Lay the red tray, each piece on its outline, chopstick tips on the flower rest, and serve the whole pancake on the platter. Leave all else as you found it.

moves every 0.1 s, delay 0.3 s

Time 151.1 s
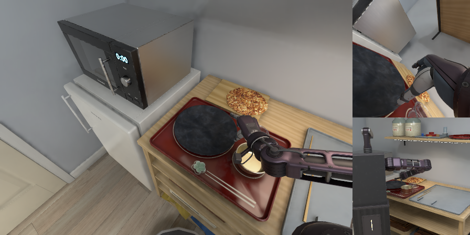C548 R556613339492581558489441580059t513489603i513585605m505536562r491534555l482533550e614559264 E490548

hold
hold
hold
R503499497497499499500t500504501i500497500
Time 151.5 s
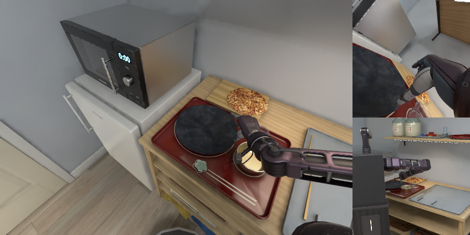C548 R557613340492581558489441580059t513489603i513585605m505536562r491534555l482533550e615559266 E490548

R509499494492497498500t500509499i500491494
R514499491488495497500t500512496i500489491
R517500488485494497500t500514489i500492489
R519500487484494496500t500512488i500492489
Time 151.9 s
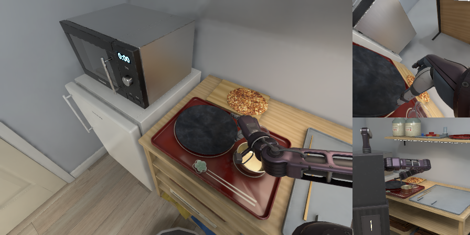C548 R558613339492582557488443581058t513490603i513584605m505536562r491534555l482533550e615559265 E490548

R520499486483493496500t501511491i501490494
R521500485483492496500t501511495i501490496
R524501483484492496500t501510498i501492499
R528502480485491495500t501512499i501495500
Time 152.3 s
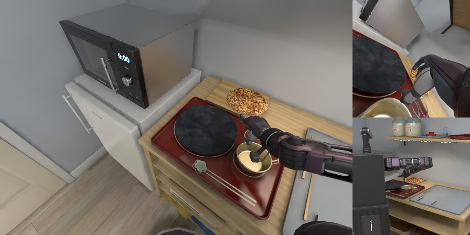C548 R565613334493592539479460589034t513507595i513571595m505536562r491534555l482533550e618552256 E490548

R531503478485490495500i501495500
R529504478488490496500i501495500
R525504480491490496500t500499500i500497499e493468502
R524504481492491495500t499495500i500497500e496482496
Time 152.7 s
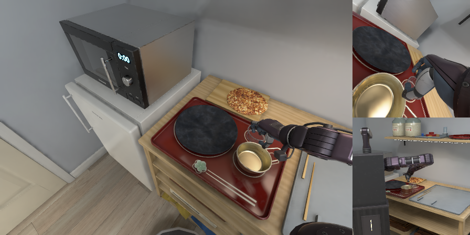C548 R575614327495599516467483593017t514519591i514560592m505536562r491534555l482533550e618543249 E490548

R528505474492490495500t500499500e500497483
R532507466492488496500t500503498i501495498l500500499e503507472
R534508462494486498500t502514494i503487493m500500498r500500498l500500498e503511467
R534509461497486500500t500502499i500498499m500501500r501500500l501500500e501511468
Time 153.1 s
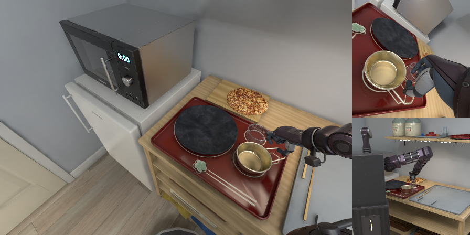C548 R589616316502600500452501588012t514521591i514555591m505536562r491534555l482533550e616531245 E490548

R531509463501487502500t500499501i499504502m500500501r500500501e500515468
R529509466504488503500r500500501
R522508473504490503500t500497502
R516506480503492502500
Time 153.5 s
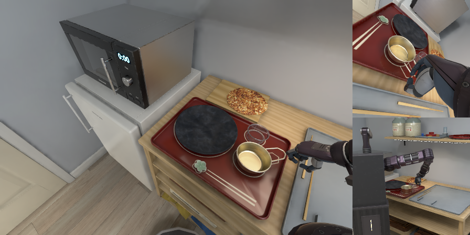C548 R602619303504600494439507579000t515530587i517547587m505536561r492534554l482533549e617534235 E490548

R508503490501495501500
R502501497
hold
hold
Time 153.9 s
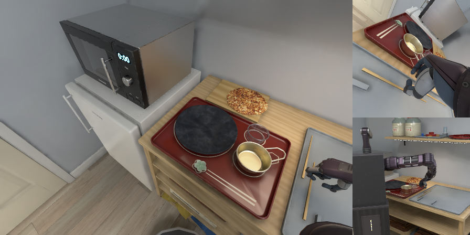C548 R612622291500600500428500570008t515525590i515554591m505536563r492534555l483533550e616540225 E490548

R499510501
R500521501
R500528502
R500530502
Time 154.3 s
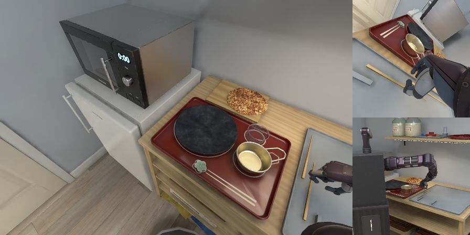C548 R613622290500600500427500568008t515525590i515554591m505536563r492534555l483533550e616541224 E490548

R499527502
R499520501
R499511500
hold
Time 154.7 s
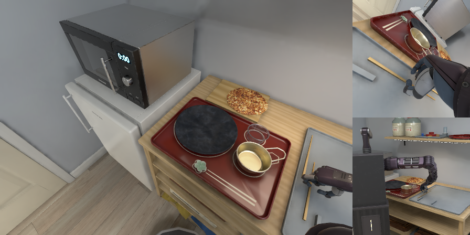C548 R613633290500600500427500568008t515525590i515554591m505536563r492534555l483533550e618546228 E490548

hold
Ri500500501
hold
Rt500504500i500496501
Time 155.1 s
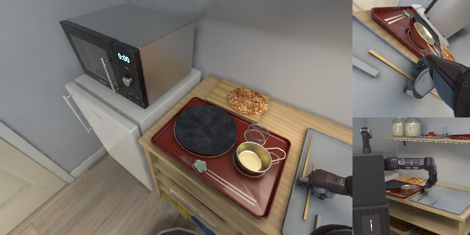C548 R613638291500600500427500569008t514525590i515554591m505536563r492534555l483533550e618549231 E490548

hold
Ri500496501
Ri500496501
Rt500501501i500496501
Rt500497501i500496501
Ri500496501
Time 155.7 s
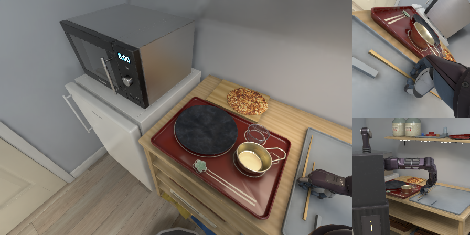C548 R613638291500600500427500569003t514528590i515550591m505536563r492534555l483533550e618549231 E490548

Ri500496501
Ri500496500
Rt500502500i500499500
Rt500506499i500498499m500500498r500500498l500500498
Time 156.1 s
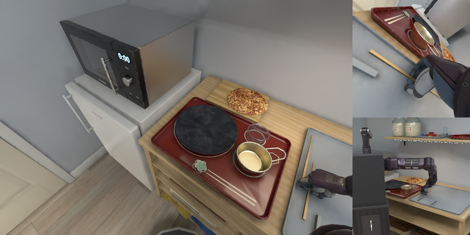C548 R613638291500600500427500568001t515528590i516546591m505536563r492534555l483533550e618549231 E490548

Rm500500497
Rr500500497
Ri501497499m500500497l500500498
hold
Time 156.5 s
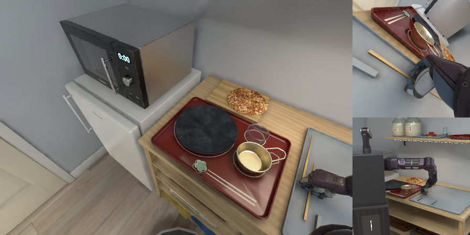C548 R613638291500600500427500568000t514528590i516544591m505536562r492534555l482533550e618549231 E490548

Rt501503499m500500497r500500498l500500498
hold
R499500500t501504498i500496498m500500497r500500498l500500498
R499493500t501507497i501493497r500500498
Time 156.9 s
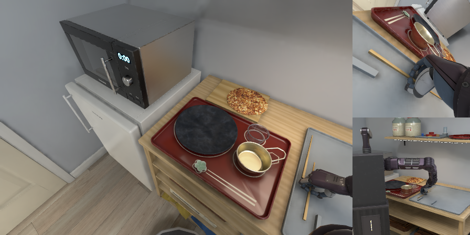C548 R613638291500600500427500569000t514530590i517544591m505536558r492533552l482533547e618549231 E490548

R499485500i501493496m500500498l501501498
R499476500t501508497i501492496m500501498r500501498
R499472500t501509496
R498472500t502509496i498492495l500501499
R499474500m500501499r500501499
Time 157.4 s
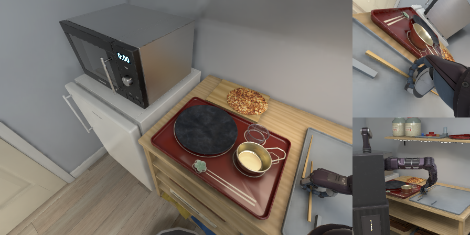C548 R613636291500600500427500568000t514530590i520543591m505536555r492533550l482533545e618548229 E490548

R499479500
R499484501
R499491501
Rr499501499l500500499
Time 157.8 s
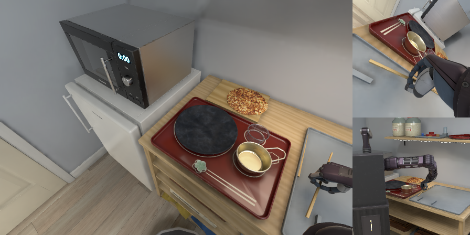C548 R613624290500600500427500568000t515530591i516544592m505537554r492534548l482535544e617542225 E490548

hold
hold
hold
hold
R498500501
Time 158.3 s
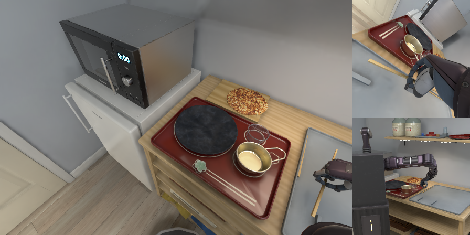C548 R613620290500600500427500568000t515530591i517543592m505538553r491536547l482535543e616540224 E490548

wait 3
R493499501501496500500
R487498502501491501500
R481497502501487502500e502501508
R477498502501484502500
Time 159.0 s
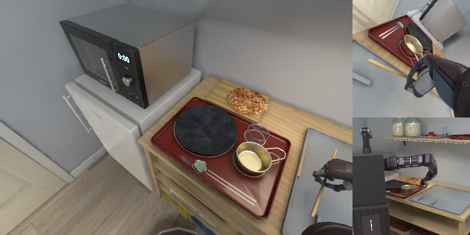C548 R613620291500600500427500568000t515530591i517543592m505538553r491536547l482535543e616540224 E490548

R474498503501482502500
R473497504502481503500
R474497503501481503500
R473498503501481503500
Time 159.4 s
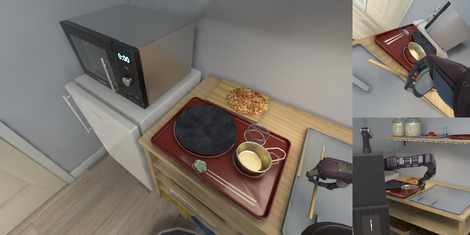C548 R606620291498600501417497555000t515530591i517543592m505538553r491536547l482535543e617541226 E490548

R474499504501481503500
R474499505501481503500
R474499505500481503500
R474499505500481503500
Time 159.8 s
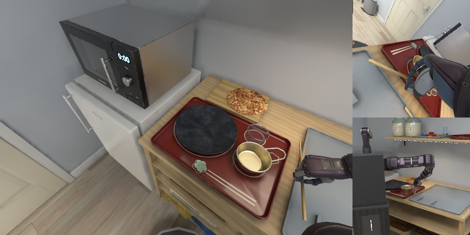C548 R596619292493600502405493530000t515530591i517543592m505538553r491536547l482535543e618543231 E490548

R473499505500481503500
R472499504500481503500
R472500503499481503500
R471500502499481503500
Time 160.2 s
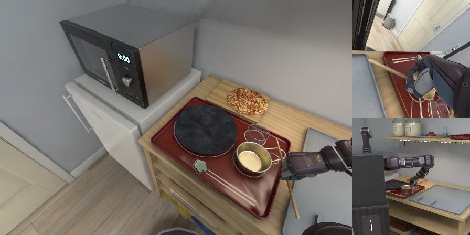C548 R585618294489599500401489503000t515530591i517543592m505538553r491536547l482535543e619546239 E490548

R471500501499481503500
R470500501499481503500
R470501501499482503500
R470501501499482502500
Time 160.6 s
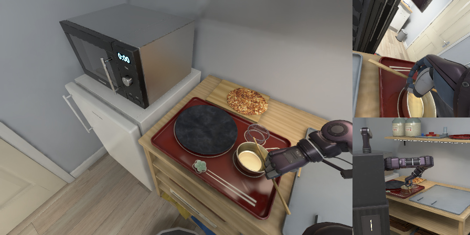C548 R572618295484599495405484472000t515530591i517543592m505538553r491536547l482535543e618551252 E490548

R470502500499481502500
R470502499498481502500
R471502499498481502500
R472503499498481502500
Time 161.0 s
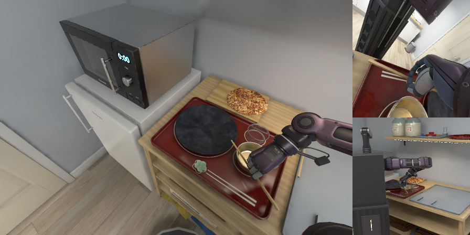C548 R561619295483598490415480451000t515530591i517543592m505538553r491536547l482535543e616554261 E490548

R475510499498484502500
R479518499499487502500
R488525499499493501500
R494530499500497500500
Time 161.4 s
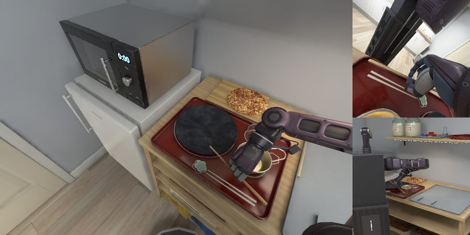C548 R550620295484597483432476430000t515530591i517543592m505538553r491536547l482535543e611559275 E490548

R498529499
R499524499e494508506
R500513499e497501504
R500504500e499501501
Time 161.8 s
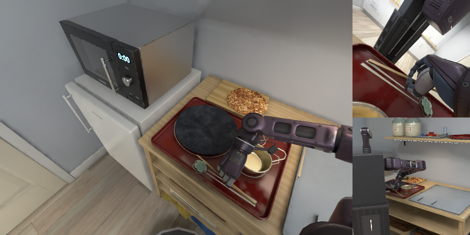C548 R544630294485597479442474423000t515530591i517543592m505538553r491536547l482535543e605566283 E490548

R500501500t502508497i501491494e500500500
hold
hold
hold
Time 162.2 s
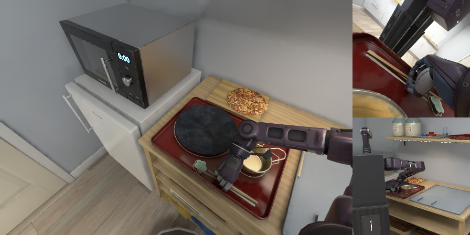C548 R544636294485597479442474423000t515530590i517544592m505538553r491536547l482535543e604568285 E490548

hold
R499497500
R499493500
R499493500500503500500
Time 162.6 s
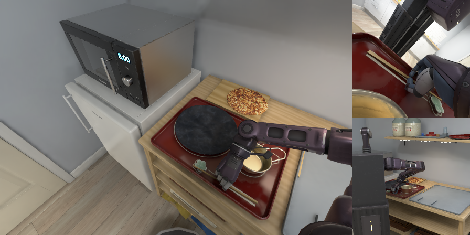C548 R544636294485597480442475423000t514530591i516544592m505538553r491536547l482535543e604567285 E490548

R499496500500505500500t502510494i501496498
R500499499500506500500t500511494i501495498
R500501499500506500500
R499504500
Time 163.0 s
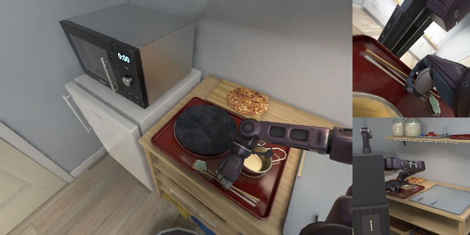C548 R544634294484597480441475424000t516530592i517539589m505538553r491536547l482535543e605566284 E490548

hold
R499502500t501509495
hold
hold
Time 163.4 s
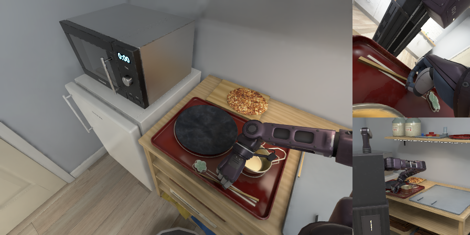C548 R544634295483597481435475428000t515533590i516540590m505538553r491536547l482535543e606566282 E490548

R502494498501499499500t501506496i501497497m500500501r500500501l500500501
R505488496503497498500t500500498i500505500m500501503l501498502
R512489492505494496500t500493500i499512501m500499507r500499504l501499504
R518496488507492494500t500491501i498513502m500500506r500498507l501498506
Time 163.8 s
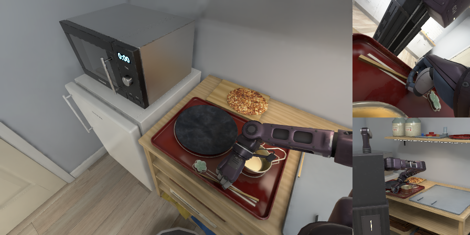C548 R544635295483597481435475428000t515533590i516540590m505538553r491536547l482535543e606566283 E490548

R521500487508491494500m500500505
R520502488508491494500t500496501m500499504
R515505491506493495500i499501500r500500502
R508509494504496497500t500501500l500500501
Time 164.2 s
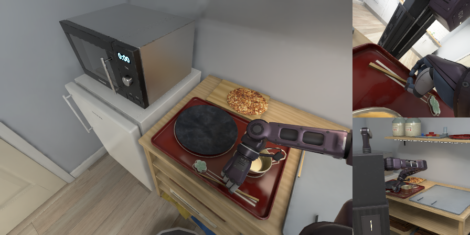C548 R549632292489599487440483422003t515528590i516550591m505537559r491534551l482533546e609563279 E490548

R503513497i500499500
R501515499i500499500
R500511500
hold
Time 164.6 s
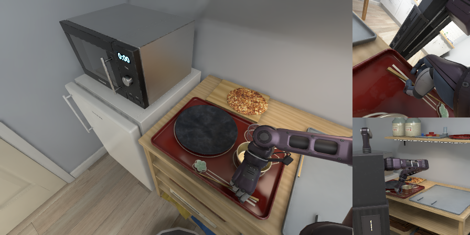C548 R556634288497600495447494415009t515524591i515554592m505536562r491534555l482533549e611561274 E490548

hold
Rt500501500i500498500
R498502499500500499500t500503500i501495500
hold
Rt500503501i501495501
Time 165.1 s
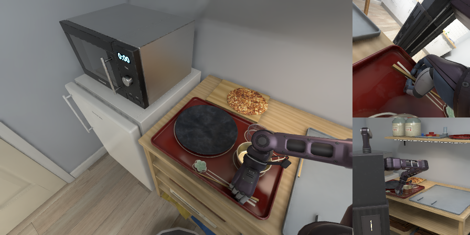C548 R557638288497600495447494415006t515526590i515553591m505536563r491534555l482532550e611563275 E490548

Ri500496501
Rt500502501i500496501
Rt500503500i500496500
Rt500500499i500499499
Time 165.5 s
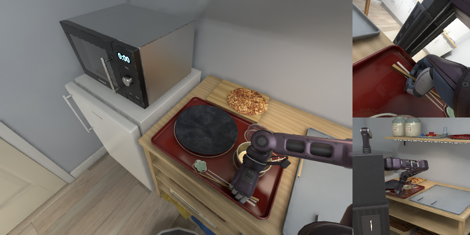C548 R557638288498600496447495415001t515528590i516547591m505536563r491534555l482532550e611563275 E490548

Rt500503498i500497498m500500498r500500498l500501498
Rm500500497l501500498
Ri501496499r500500497
Rm500500497l501500498
Rm500500497r500500498
hold
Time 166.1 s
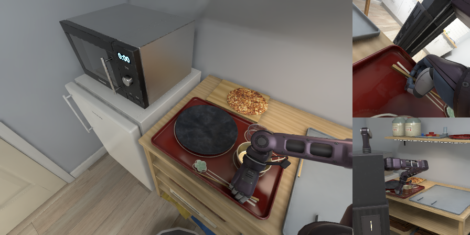C548 R557638288498600495447495415000t515529589i516545591m506536561r491534554l482533549e611563275 E490548

Rt500504499m500500497r500500498l500500498
hold
R499500500t500505499i500495498m500500498r500500498
R499497500t501508497i501493496m500501498r500501498l500501498
R499494500
R499492500t502509496i502492495m500501498r500501498
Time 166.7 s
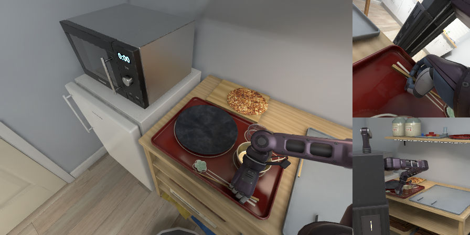C548 R557638288498600495447495415000t515529590i516545591m506537556r492534551l482533546e611563275 E490548

R499491499l500501499
R499491500
R499492500
Rr500501499
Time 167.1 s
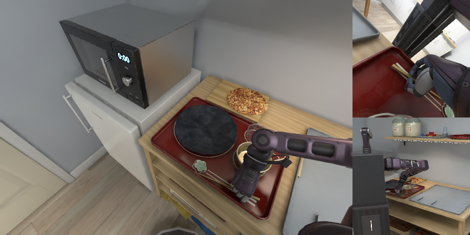C548 R557636288497600495447495415000t515530590i517545592m506538554r492534549l482534544e611562275 E490548

hold
hold
hold
hold
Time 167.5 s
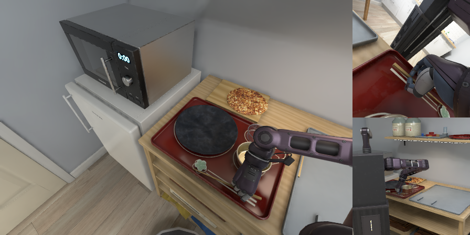C548 R557633288497600495447495415000t515530590i516545592m506538553r492535548l482535543e611561274 E490548

hold
R500500499
hold
hold
hold
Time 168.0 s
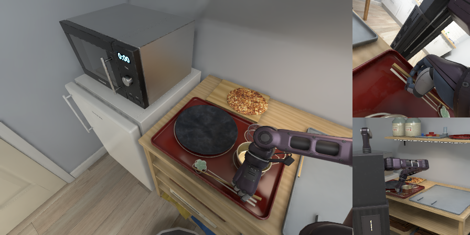C548 R557633288497600495447495415000t515530590i516545592m506538553r492535547l482535543e611561274 E490548

R498499500499501502500
R497499499497503505500
R497499499495504507500
R497500499494505508500
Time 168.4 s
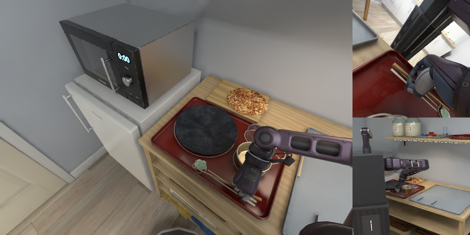C548 R557633288497600495447494415000t515530590i516545592m506538553r492535547l482535543e612561274 E490548

R496500499493506509500
R496500499494506509500
R497499499495505508500
R497500499496504506500
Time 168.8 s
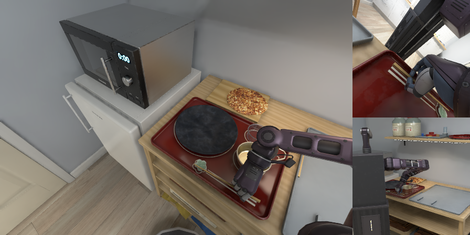C548 R555633287486598488443483420000t515530590i516545592m506538553r492535547l482535543e612561273 E490548

R498503499497502504500
R498507499498501502500
R499509499
R499508499
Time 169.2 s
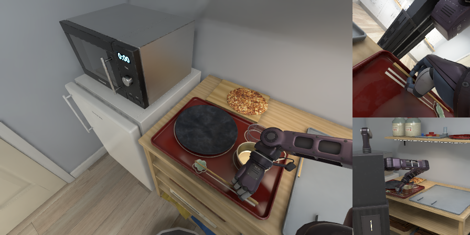C548 R554633287475595483440471425000t515530590i516545592m506538553r492535547l482535543e612562272 E490548

R499505500500500500500
hold
hold
hold
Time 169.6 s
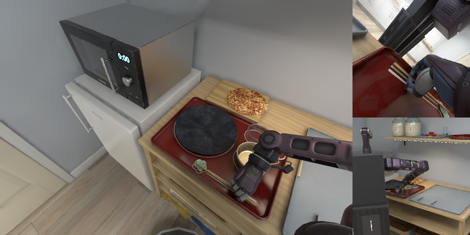C548 R554637287474595482440469426000t515530590i516545592m506538553r492535547l482535543e611564274 E490548

Rt500504498i501495498
Rt500501500i500499500
Rt500498500i500502500
Rt500495500i499505500
Rt500495500
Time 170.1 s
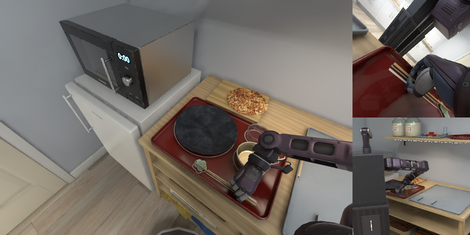C548 R554637287474595482440469426000t515530590i516545592m506538553r492535547l482535543e611564274 E490548

hold
Rt500496501
Ri500501500
R500494500t500496501i500502500
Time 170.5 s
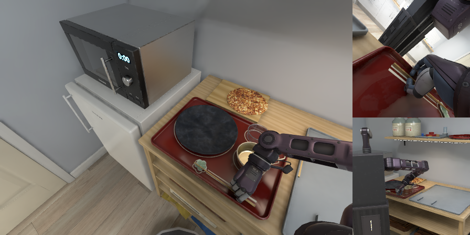C548 R554637287474595482440469426004t515527590i515549592m506538553r492535547l482535543e611564274 E490548

R501483501
R502470501t501500500i500503500m500499502r500500501l500500501
R502461502t500503500m500500505r500498503l500499503
R502461501i500501500m500500505r500499505
